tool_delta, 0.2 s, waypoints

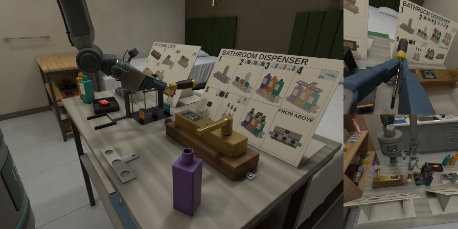R -40 200 707, 85 45 27, 32 -5 -95, 4. Camera 357, -1 40 92, 100 2 0

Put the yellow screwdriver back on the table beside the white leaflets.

R512463549524501488496
